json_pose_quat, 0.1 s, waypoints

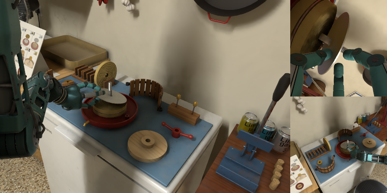R 431 24 131, 90 -40 -17, 16 -7 98, 23, tips 0 -22 153, 16 9 152, -16 9 152. Base. Camera -188 -418 611, 78 30 -54, 41 -91 8
{"arm": {"position": [0.431, 0.024, 0.131], "rotation": [0.539, 0.644, 0.415, 0.349], "gripper": 0.023, "thumb": [0.000, -0.022, 0.153], "index": [0.016, 0.009, 0.152], "middle": [-0.016, 0.009, 0.152]}, "base": [0.000, 0.000, 0.000]}

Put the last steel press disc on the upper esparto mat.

{"arm": {"position": [0.430, 0.025, 0.131], "rotation": [0.538, 0.645, 0.418, 0.346], "gripper": 0.021, "thumb": [0.000, -0.019, 0.152], "middle": [-0.016, 0.009, 0.153]}}
